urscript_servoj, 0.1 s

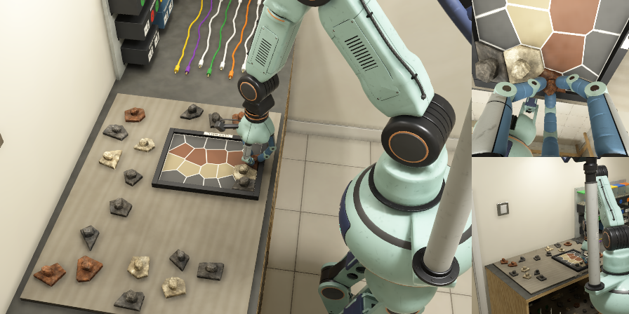R joints 22 32 130 9 14 78, 338 -139 45, 1 0 -100, -31 -95 -1, 16, tips 0 -15 146, 15 9 145, -14 8 146. Torso joints 315. Base. Camera 222 876 1145, 11 -67 -73, -99 -17 1
servoj([0.3812, 0.5593, 2.2623, 0.1497, 0.2410, 1.3618])
rq_move(226)
set_thumb([0.000, -0.015, 0.146])
set_index([0.015, 0.009, 0.145])
set_middle([-0.014, 0.008, 0.146])
set_torso([0.315])
set_base([0.000, 0.000, 0.0000])

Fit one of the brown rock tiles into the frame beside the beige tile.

servoj([0.3814, 0.5621, 2.2614, 0.1508, 0.2394, 1.3605])
rq_move(219)
set_thumb([0.000, -0.018, 0.146])
set_index([0.019, 0.010, 0.145])
set_middle([-0.016, 0.009, 0.146])
set_base([0.000, 0.000, -0.0001])
